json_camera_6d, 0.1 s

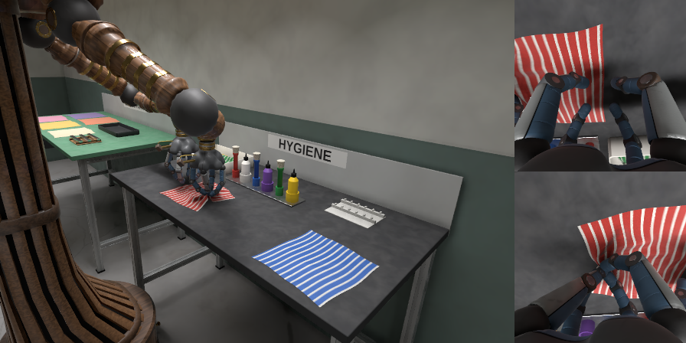R -190 84 1221, -3 94 33, 12 -33 94, 0, tips 0 8 175, 14 -1 169, 0 21 173, -13 3 175. L -312 20 1365, -2 94 33, -99 -5 9, 62, tips 0 41 179, 41 0 178, 0 -41 179, -40 0 179. Base. Camera 529, 2 -94 -33
{"right": {"position": [-0.190, 0.084, 1.221], "rotation": [-0.992, -0.067, 0.104, 0.120, -0.328, 0.937], "gripper": 0.000, "thumb": [0.000, 0.008, 0.175], "index": [0.014, -0.001, 0.169], "middle": [0.000, 0.021, 0.173], "ring": [-0.013, 0.003, 0.175]}, "left": {"position": [-0.312, 0.020, 1.365], "rotation": [-0.106, 0.328, -0.939, -0.994, -0.054, 0.093], "gripper": 0.062, "thumb": [0.000, 0.041, 0.179], "index": [0.041, 0.000, 0.178], "middle": [0.000, -0.041, 0.179], "ring": [-0.040, 0.000, 0.179]}, "base": [0.000, 0.000, 0.000]}

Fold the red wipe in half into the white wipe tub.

{"right": {"position": [-0.190, 0.080, 1.219], "rotation": [-0.994, -0.065, 0.093, 0.109, -0.328, 0.938], "gripper": 0.000, "thumb": [0.000, 0.031, 0.157], "index": [-0.004, 0.000, 0.156], "middle": [0.000, -0.008, 0.153], "ring": [0.022, 0.000, 0.148]}, "left": {"position": [-0.312, 0.022, 1.363], "rotation": [-0.092, 0.329, -0.940, -0.996, -0.050, 0.080], "gripper": 0.062, "thumb": [0.000, 0.041, 0.179], "index": [0.041, 0.000, 0.178], "middle": [0.000, -0.042, 0.178], "ring": [-0.040, 0.000, 0.179]}, "base": [0.000, 0.000, 0.000]}
